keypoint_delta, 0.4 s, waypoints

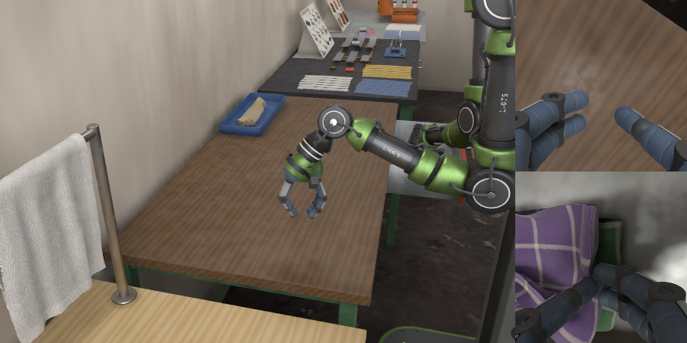R 567 853 1668, 8 96 27, -28 28 -92, 0, tips 0 -10 145, 12 3 147, -12 3 147. L 91 621 1028, 0 100 0, -99 0 -14, 22, tips 0 20 145, 12 -19 146, -12 -19 147. Base. Camera 1585, -1 45 89, 100 3 0

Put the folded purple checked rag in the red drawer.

R500500500507494522494507479t500488500i500518500m500518500 L500500500496500499504500501t500500500i500500500m500499500 B500500500
